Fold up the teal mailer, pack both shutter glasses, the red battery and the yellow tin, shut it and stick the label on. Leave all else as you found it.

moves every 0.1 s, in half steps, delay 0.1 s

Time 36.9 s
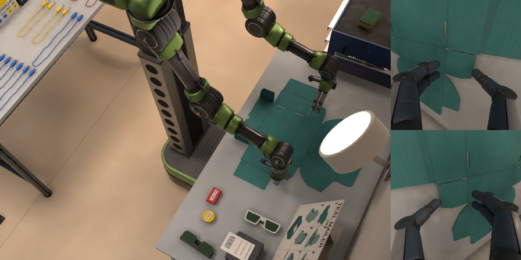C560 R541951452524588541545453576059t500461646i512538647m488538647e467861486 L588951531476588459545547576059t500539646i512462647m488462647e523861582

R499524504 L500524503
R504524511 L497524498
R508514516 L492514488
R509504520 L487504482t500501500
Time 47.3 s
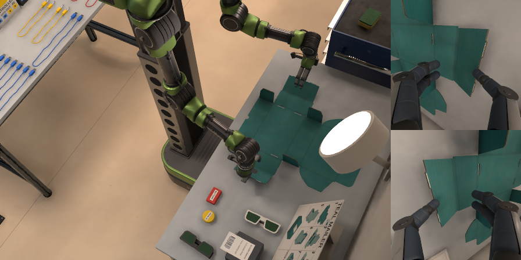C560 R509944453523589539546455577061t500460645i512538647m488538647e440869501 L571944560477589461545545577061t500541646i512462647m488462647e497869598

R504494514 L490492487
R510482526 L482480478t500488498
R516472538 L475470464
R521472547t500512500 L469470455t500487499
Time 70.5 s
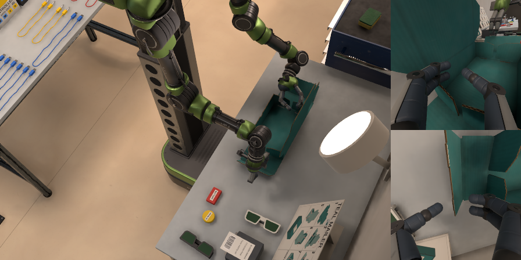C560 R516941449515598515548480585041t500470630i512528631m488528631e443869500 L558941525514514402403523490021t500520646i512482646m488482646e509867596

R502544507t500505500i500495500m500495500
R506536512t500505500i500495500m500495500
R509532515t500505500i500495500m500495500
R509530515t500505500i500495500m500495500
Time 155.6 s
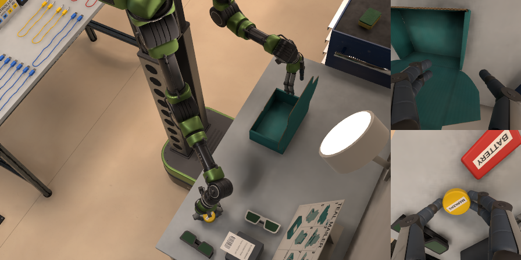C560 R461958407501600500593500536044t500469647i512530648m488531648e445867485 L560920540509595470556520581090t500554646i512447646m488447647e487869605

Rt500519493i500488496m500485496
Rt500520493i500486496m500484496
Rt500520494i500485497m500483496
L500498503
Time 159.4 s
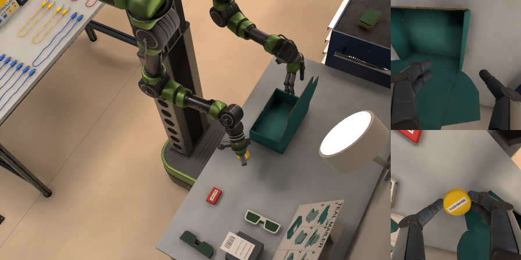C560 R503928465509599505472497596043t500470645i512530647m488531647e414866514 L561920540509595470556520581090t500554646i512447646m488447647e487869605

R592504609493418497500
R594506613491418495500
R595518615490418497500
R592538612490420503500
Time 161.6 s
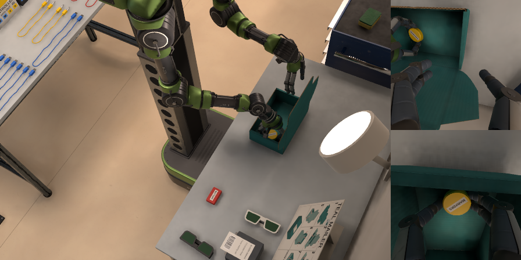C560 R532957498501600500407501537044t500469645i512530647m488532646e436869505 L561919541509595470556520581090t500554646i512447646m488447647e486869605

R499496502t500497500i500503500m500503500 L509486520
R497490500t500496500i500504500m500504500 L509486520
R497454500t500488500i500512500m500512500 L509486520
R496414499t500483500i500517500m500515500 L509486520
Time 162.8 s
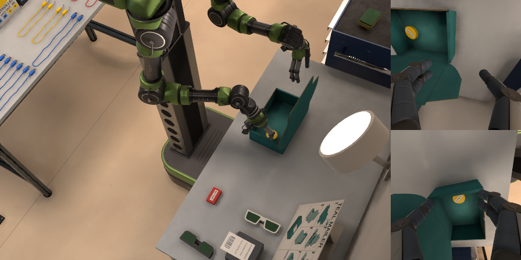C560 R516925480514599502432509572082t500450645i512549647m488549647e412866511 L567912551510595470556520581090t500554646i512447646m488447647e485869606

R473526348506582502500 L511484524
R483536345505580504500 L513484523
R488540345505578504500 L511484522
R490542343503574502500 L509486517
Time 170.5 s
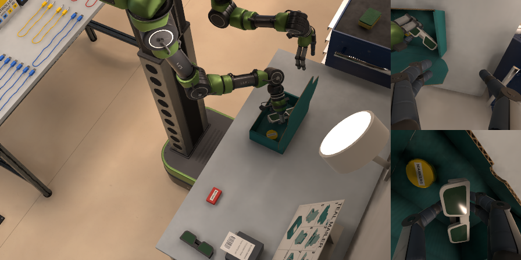C560 R540953518500600499468501595031t500476644i512524646m488524646e458866512 L573905561510595470556520581090t500554646i512447646m488447647e485869604

R498522499
hold
hold
hold
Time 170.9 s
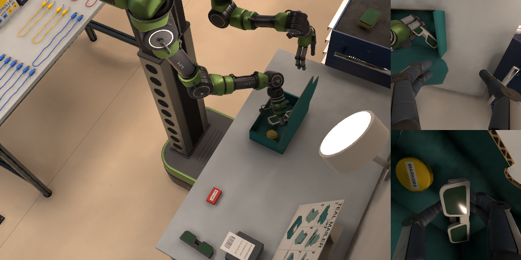C560 R540957518500600500468501595031t500476644i512524646m488524646e459866512 L573905561510595470556520581090t500554646i512447646m488447647e485869604

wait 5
Rt500508498i500493498m500492498
R498498499t500501500i500499500m500499500
Rt500499500i500501500m500501500
Rt500497500i500503500m500503500
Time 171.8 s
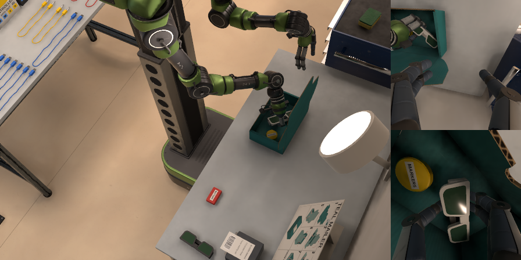C560 R540957518500600500468501595033t500475645i512525646m488525646e459866512 L573905561510595470556520581090t500554646i512447646m488447647e485869604

Rt500497500i500504500m500504500
Rt500492500i500508500m500508500
Rt500483500i500516500m500516500
Rt500477501i500522500m500522500
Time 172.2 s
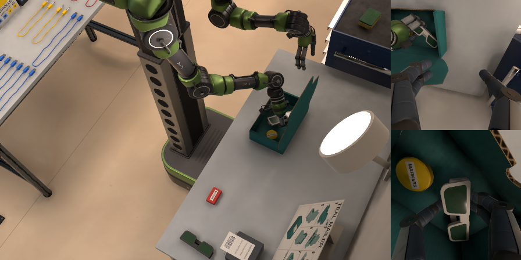C560 R540957517500600500468501595045t500469645i512531646m488531646e459866512 L573905561510595470556520581090t500554646i512447646m488447647e485869604

Rt500473501i500526500m500526500
Rt500480500m500519500
Ri500511500
hold
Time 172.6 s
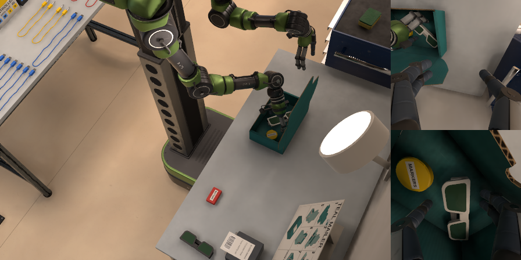C560 R540957518500600500468501595100t500441646i512558647m488558647e459866512 L573905561510595470556520581090t500554646i512447646m488447647e485869604

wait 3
R497498500
Rm500501500
R497496500
R497474500
R498434499
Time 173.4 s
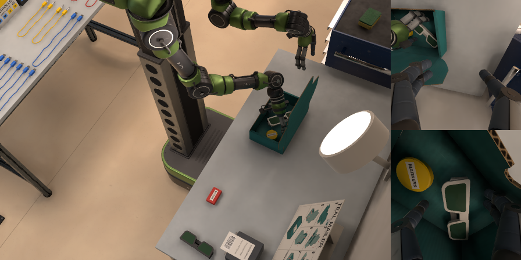C560 R540956518500600499468501595104t500439645i512560647m488560647e458866512 L573905561510595470556520581090t500554646i512447646m488447647e485869604

R491394493500504500500
R477372477502510501500
R452382451502520504500
R426410423502526507500
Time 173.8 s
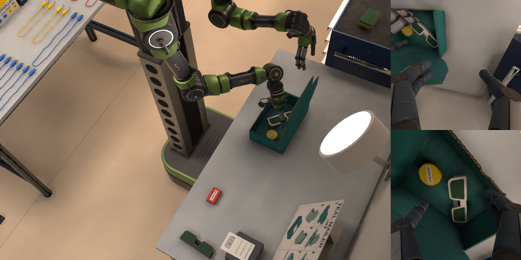C560 R538940516500600500471500596105t500439645i512560647m488560647e452867510 L573905562510595470556520581090t500554646i512447646m488447647e485869604

R405442401501530508500
R394468390501532508500
R390482384499534507500
R390488384499534507500
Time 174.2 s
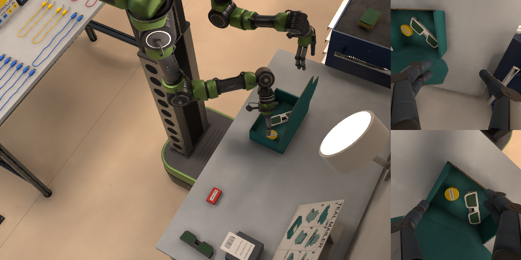C560 R521930497496600502491498600105t500439645i512560647m488560647e435869505 L573905561510595470556520581090t500554646i512447646m488447647e485869604

R390492384498534509500
R392498383498532509500
R393506381498532509500
R395514378499534507500
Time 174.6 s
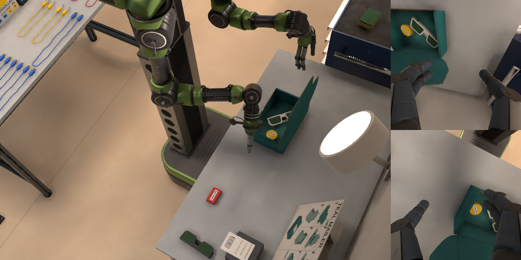C560 R502929477492600503510497599105t500439645i512560647m488560647e423868507 L573905561510595470556520581090t500554646i512447646m488447647e485869604

R399524376499534507500
R405532375498534509500
R409540374498532509500
R412542373498532509500
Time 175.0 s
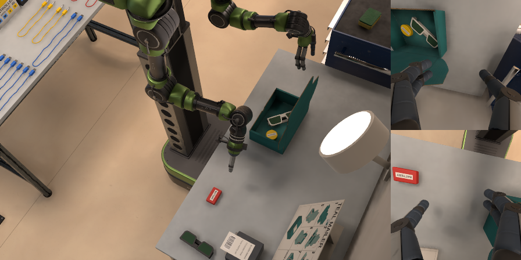C560 R486934457489599506530497595105t500439645i512560647m488560647e423868512 L573905561510595470556520581090t500554646i512447646m488447647e485869604

R412544376498532509500
R416542381497530507500
R427536399498526506500
R443528421498520506500
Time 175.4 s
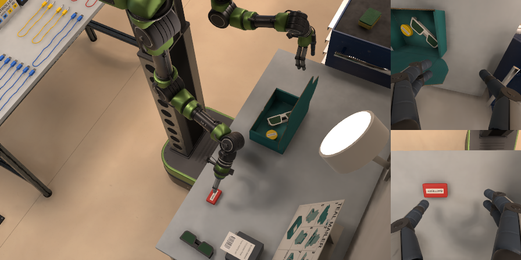C560 R472941437487599509546498589105t500439645i512560647m488560647e431869511 L573905561510595470556520581090t500554646i512447646m488447647e485869604

R460518448498514503500
hold
R490502490
hold
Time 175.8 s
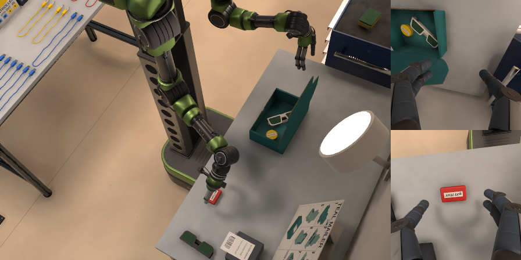C560 R467943430486599509551499586105t500439645i512560647m488560647e434869508 L573905561510595470556519581090t500554646i512447646m488447647e485869604

hold
hold
R497542498t500509500i500492500m500492500
R493580497t500513500i500488500m500489500
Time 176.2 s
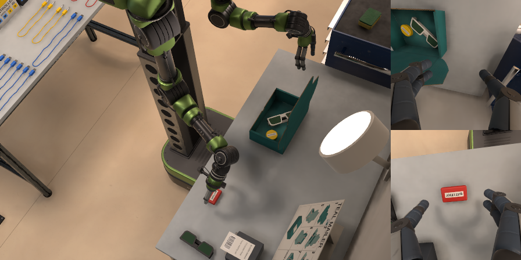C560 R467943430486599509551500586104t500439645i512560647m488560647e434869508 L573905561510595470556520581090t500554646i512447646m488447647e485869604

R493588497t500513500i500488500m500489500
R494564498500500500500t500513500i500488500m500489500
R497534500t500513500i500488500m500489500
R498518503t500512500i500488500m500489500
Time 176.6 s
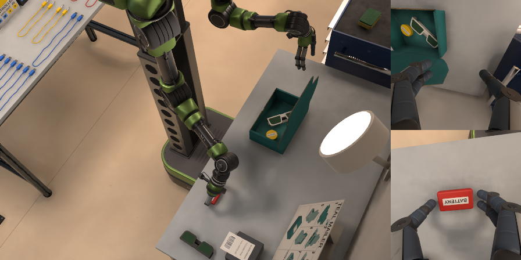C560 R466957429485599509551500586070t500457645i512543647m488545647e436869504 L573905561510595470556519581090t500554646i512447646m488447647e485869604

R499508502t500499500i500488500m500488500
Rt500504500i500497500m500498500
Rt500513498i500493499m500493499
Rt500523496i500489498m500490498
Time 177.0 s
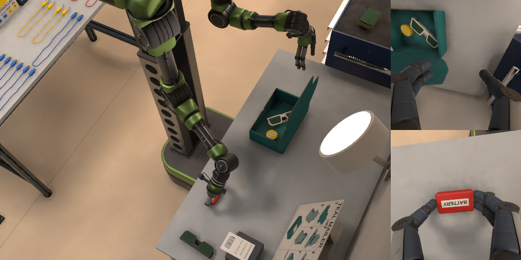C560 R466958429486599509551500586066t500458645i512540647m488541647e437869504 L573905562510595470556520581090t500554646i512447646m488447647e485869604

Rt500524496i500486498m500487498
Ri500483498m500485498
Rm500484498
hold
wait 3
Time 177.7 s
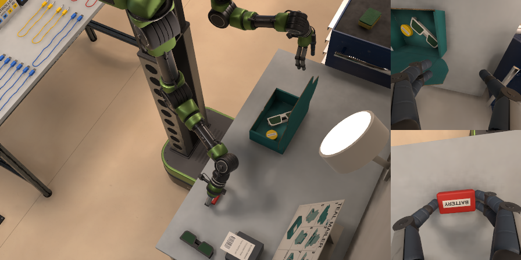C560 R466958429486599509551500586064t500460645i512541646m488542646e437869504 L573905561510595470556520581090t500554646i512447646m488447647e485869604

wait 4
R499496504
R499480504
R498458503
R497426500
R497410500
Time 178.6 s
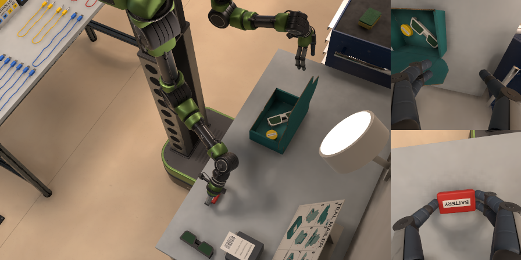C560 R466954429486599509551500586064t500460645i512541646m488542646e435869506 L573905561510595470556519581090t500554646i512447646m488447647e485869604

R499428502
hold
R499488502
hold
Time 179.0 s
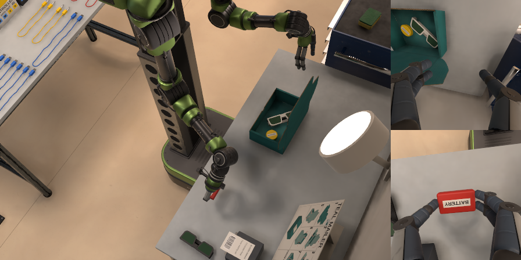C560 R466943430486599509551500586064t500460645i512541646m488542646e434869508 L573905561510595470556520581090t500554646i512447646m488447647e485869604

hold
hold
R515490530500484500500
R534482560500466500500
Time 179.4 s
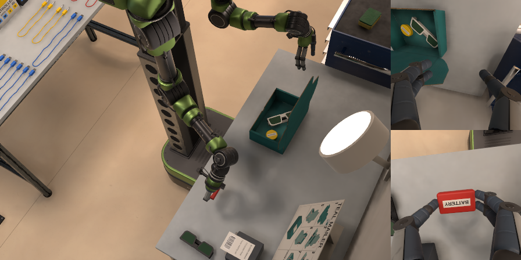C560 R466943429486599509551500586064t500460645i512541646m488542646e433869508 L573905561510595470556519581090t500554646i512447646m488447647e485869604

R556474593500446500500
R567470612500436500500
R574466625500428500500
R580466630501424498500
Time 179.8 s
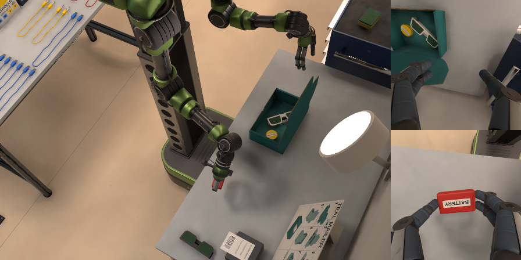C560 R476939444483598503523501597064t500460645i512541646m488542646e423868515 L573905561510595470556519581090t500554646i512447646m488447647e485869604

R586468630501422498500
R592470625501422498500
R602474620501422498500
R609478613503420500500
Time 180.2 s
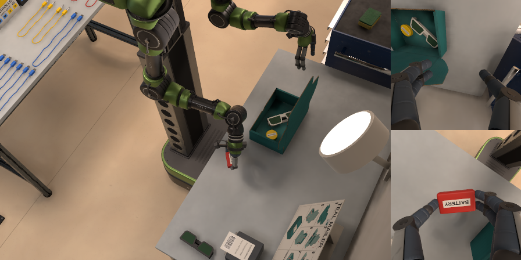C560 R491934465483598495478501598064t500460645i512542646m488542646e415867511 L573905561510595470556519581090t500554646i512447646m488447647e485869604

R619484608503420500500
R623488603503420500500
R625492600501422498500
R623498599501422498500
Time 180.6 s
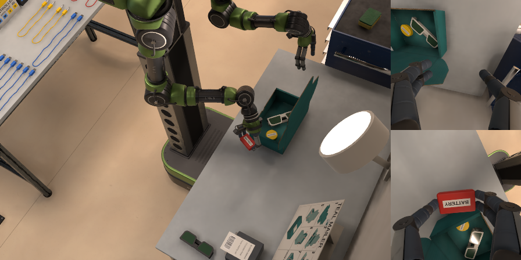C560 R511931483486598488436501577064t500460645i512542646m488542646e423868505 L573905561510595470556519581090t500554646i512447646m488447647e485869604

R611526589501424498500
R592556574503430500500
R559576547504450498500
R531580525
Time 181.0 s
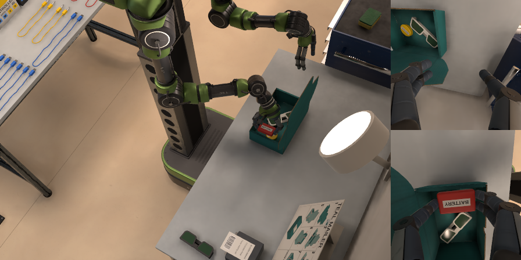C560 R530936497492598483410500543064t500460645i512542646m488542646e434869505 L573905561510595470556520581090t500554646i512447646m488447647e485869604

R508570509 L497498500
R500554503
R497542500
R500534500
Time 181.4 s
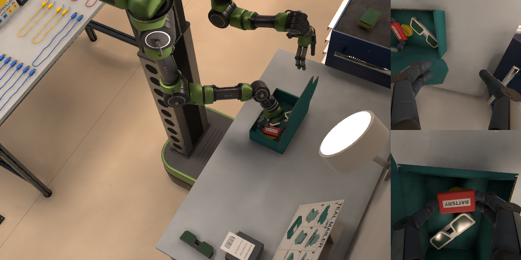C560 R532948499494599484407500537064t500460645i512542646m488542646e437869505 L573905561510595470556520581090t500554646i512447646m488447647e485869604

R500522500
hold
hold
R497500500
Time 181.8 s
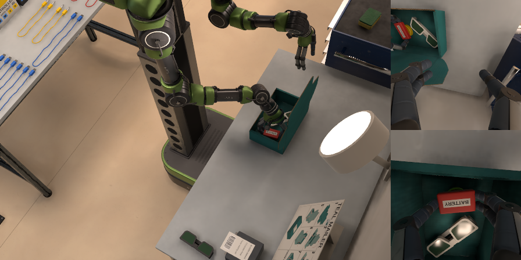C560 R532952499494599484407500537064t500460645i512542646m488542646e438869505 L573905561510595470556520581090t500554646i512447646m488447647e485869604

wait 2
Rt500511499i500491500m500492500 L500498503499500502500
Rt500499500i500499500m500499500 L501498506499500504500
R500496500t500498500i500501500m500501500 L504498508
Rt500497500i500503500m500503500 L504498508501500506500
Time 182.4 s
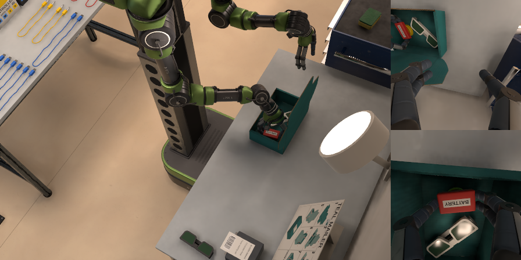C560 R532952499494599484407500537067t500459645i512542647m488543647e438869505 L574905562508595470555521581090t500554646i512447646m488447647e485869604

Rt500497500i500504500m500504500 L504500508501500506500
R497490500t500491500i500508500m500508500 L504500508499500507500
R496454499t500492500i500505500m500505500 L503500510501500506500
R491414495498504499500t500495500 L503498510501500506500
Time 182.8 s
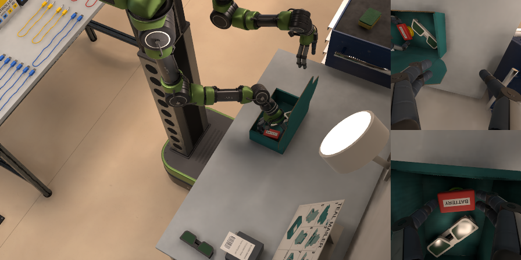C560 R532951498494599484407500537079t500453645i512548647m488548647e437869505 L575905563505595470555523581090t500554646i512447646m488447647e487869602

R472390475500518497500 L501498508501500506500
R443394449500532497500 L502498507499500507500
R414422421502544497500 L504498508
R398452403501550496500 L504498508501500506500
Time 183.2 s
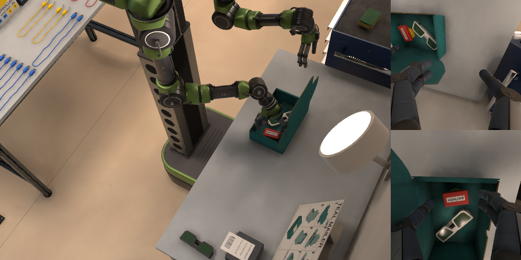C560 R527934494494599485412502547083t500450645i512549647m488550647e427869505 L575905565501595470554525581090t500554646i512447646m488447647e489869601

R387476392501554496500 L504498508501500506500
R384486389501554496500 L504498508501500506500
R382492388501554496500 L503498510501500506500
R385494388501554496500 L503498510501500506500
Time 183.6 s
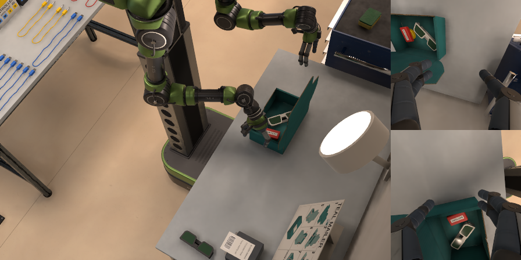C560 R509929476493599489430503571083t500450645i512549647m488550647e414866510 L576905566498595470553526581090t500554646i512447646m488447647e491869601

R389498383501554496500 L504498508501500506500
R397502376499554494500 L504500508499500507500
R406508371499554494500 L504500508
R418514363498554496500 L504500508501500506500
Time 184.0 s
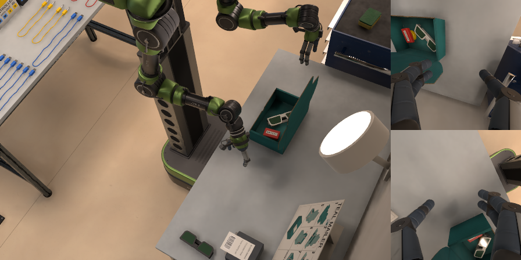C560 R492929459493599492452503588083t500450645i512549647m488550647e411865518 L577905567495595470552528581090t500554646i512447646m488447647e493869600

R427520357500554497500 L504498508501500506500
R435526354500554497500 L504498508501500506500
R439528352501554496500 L504498508501500506500
R441528350501554496500 L503500510501500506500
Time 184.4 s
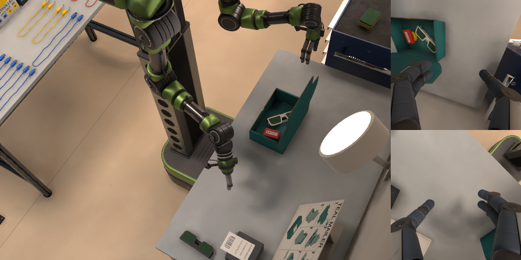C560 R479932433495600496485503599083t500450645i512549647m488550647e426868517 L578905569491595470551530581090t500554646i512447646m488447647e495869599

R441528350501554496500 L503500510501500506500
R442526351501554496500 L503498510499500504500
R442526351498554496500 L504498508499500504500
R442526351498554496500 L504498508501500506500
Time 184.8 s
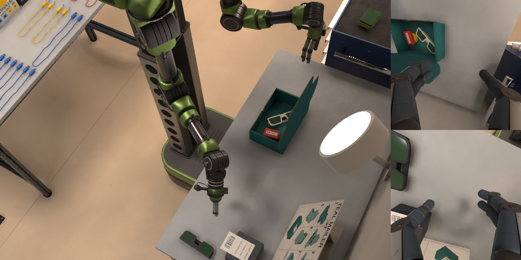C560 R469937408497600499517502599083t500450645i512549647m488550647e438869500 L578905570488595470550531581090t500554646i512447646m488447647e497869599

R443526357500554497500 L504500508501498506500
R446524365501550496500 L503500510499498507500
R454518384501542496500 L503500510
R463514409500534497500 L503498510501500506500
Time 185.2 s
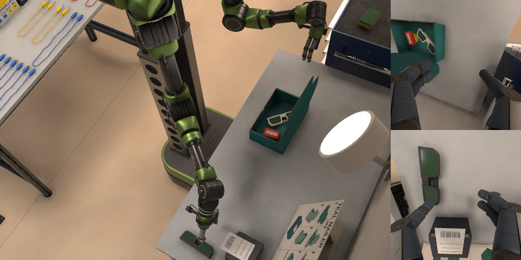C560 R460942384500600500545500589083t500450645i512549647m488550647e444865477 L579905571485594470548533581090t500554646i512447646m488447647e500869598

R475506444498522499500
R487502474
hold
hold
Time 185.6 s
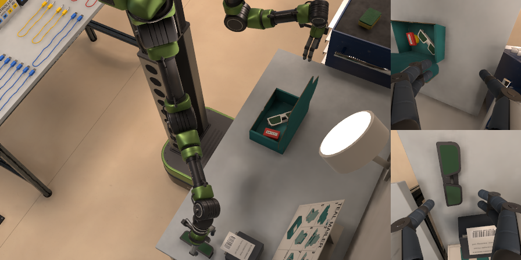C560 R456944374501600500556499583083t500450645i512549647m488550647e445861469 L580905572483594471548534581090t500554646i512447646m488447647e501869598

hold
hold
hold
hold
R499498504
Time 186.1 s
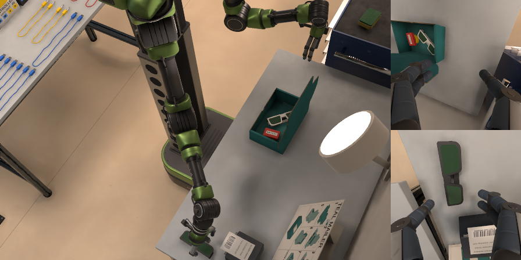C560 R456943374501600500556500583083t500450645i512549647m488550647e445861469 L580905572483594471548534581090t500554646i512447646m488447647e501869598

hold
hold
R500498503
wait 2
R465498521
